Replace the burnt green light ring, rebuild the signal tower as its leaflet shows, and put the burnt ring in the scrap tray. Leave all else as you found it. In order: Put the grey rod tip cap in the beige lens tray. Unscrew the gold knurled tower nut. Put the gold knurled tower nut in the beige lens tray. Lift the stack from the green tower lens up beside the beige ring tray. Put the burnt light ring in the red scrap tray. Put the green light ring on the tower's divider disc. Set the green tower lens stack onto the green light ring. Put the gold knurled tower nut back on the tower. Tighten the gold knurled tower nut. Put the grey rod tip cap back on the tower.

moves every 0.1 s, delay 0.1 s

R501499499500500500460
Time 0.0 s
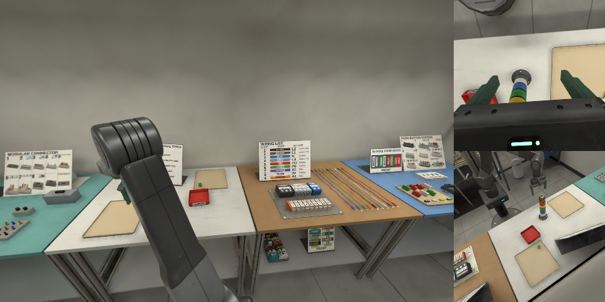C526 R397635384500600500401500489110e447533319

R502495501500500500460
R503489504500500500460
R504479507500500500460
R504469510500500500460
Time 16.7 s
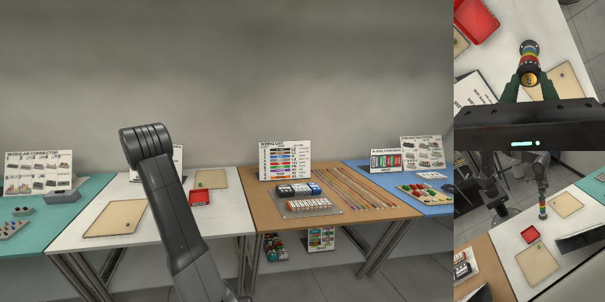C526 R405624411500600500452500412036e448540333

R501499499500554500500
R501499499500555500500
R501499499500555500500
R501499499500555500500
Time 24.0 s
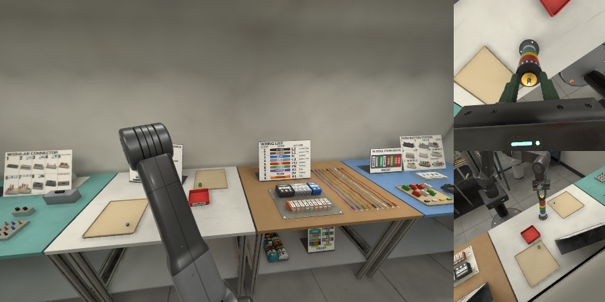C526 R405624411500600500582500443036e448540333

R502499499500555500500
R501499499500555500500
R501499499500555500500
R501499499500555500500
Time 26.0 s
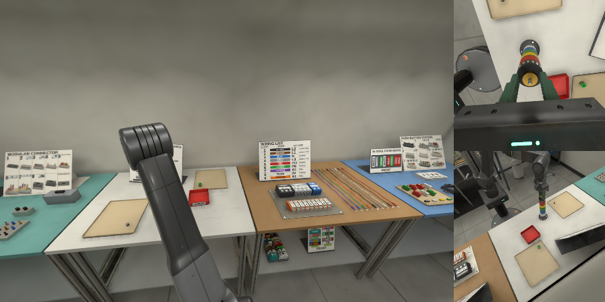C526 R405624411500600500507500600036e448540333

R501499499500546500500
R501499499500535500500
R502499499500520500500
hold
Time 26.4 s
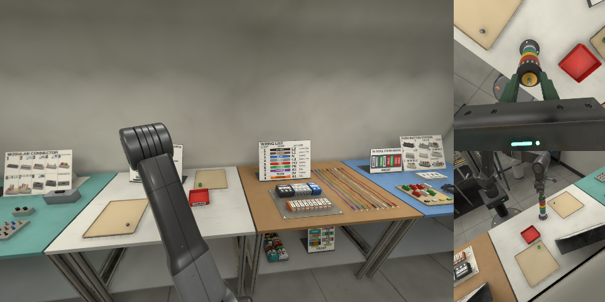C526 R405624411500600500564500577036e448540333

R501499499
R501499499501500500464
hold
hold
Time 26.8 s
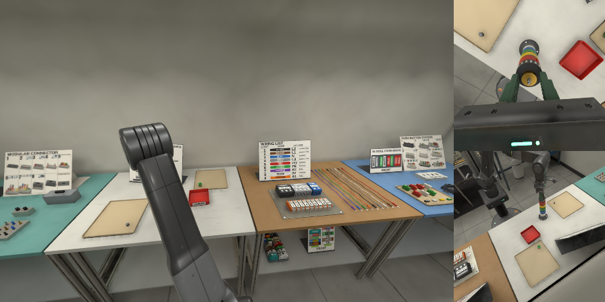C526 R405624411500600500566500576036e448540333

hold
hold
hold
R501499499500497500500
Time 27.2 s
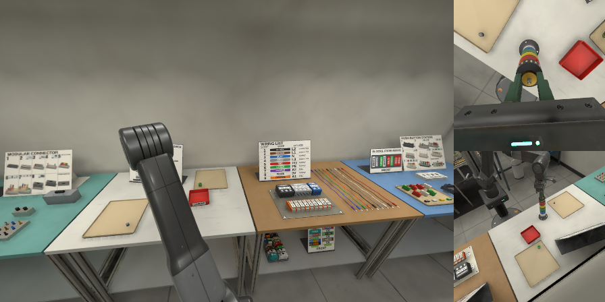C526 R405624411500600500566500576025e448540333

R501499499500485500500
R501499499500472500500
R501499499500459500500
R501499499500449500500
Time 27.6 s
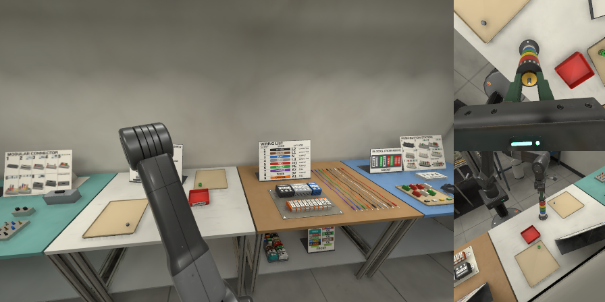C526 R405624411500600500547500588025e448540333

R501499499500446500500
R501499499500446500500
R501499499500445500500
R501499498500445500500
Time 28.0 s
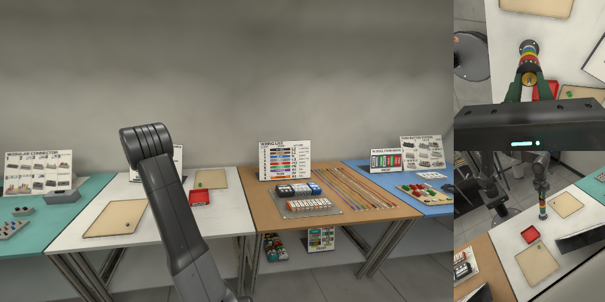C526 R405624411500600500460500592025e448540333

R501499498500445500500
R501499498500445500500
R501499498500445500500
R501499498500445500500
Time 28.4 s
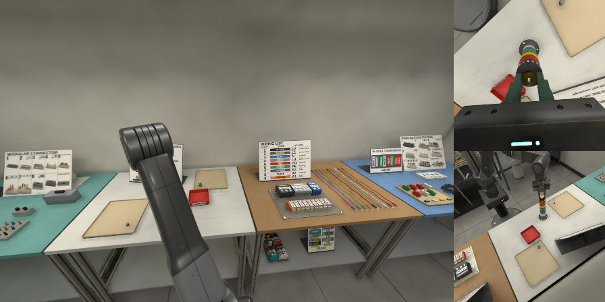C526 R405624411500600500405500532025e448540333

R501499498500445500500
R502499498500446500500
R502499498500446500500
R502499498500445500500
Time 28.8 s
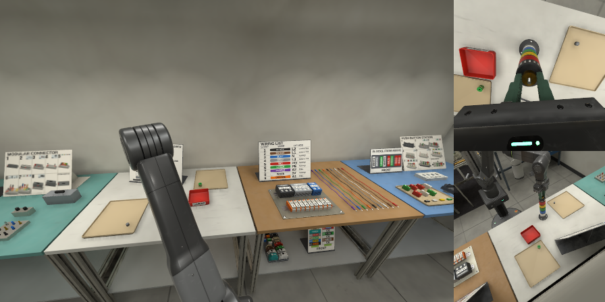C526 R405624411499600500412500452025e448540333

R502499498500445500500
R502499498500445500500
R502499498500445500500
R502499498500445500500
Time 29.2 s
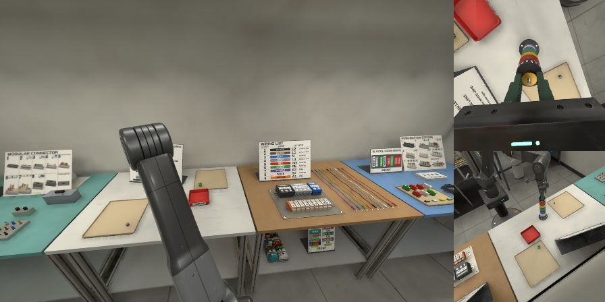C526 R405624411499600500477500403025e448540333

R502499498501445500500
R502499499501445500500
R502499499500446500500
R502499499500446500500
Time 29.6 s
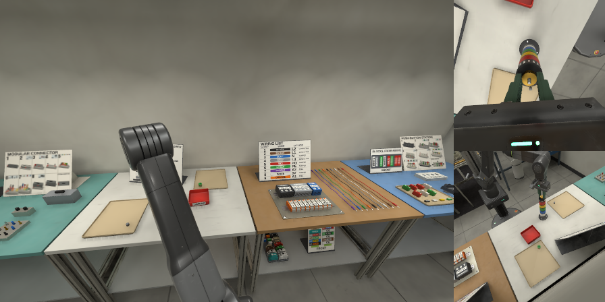C526 R405624411500600500557500418025e448540333

R502498499500445500500
R502498499500445500500
R502498499501445500500
R502497499501447500500
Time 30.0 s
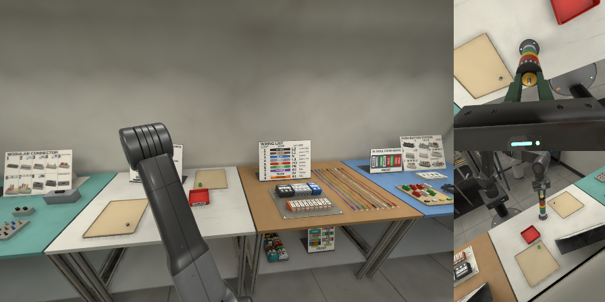C526 R405624411500600500599500487025e448540333

R502497499500454500500
R501497499500464500500
R501496499500480500500
hold
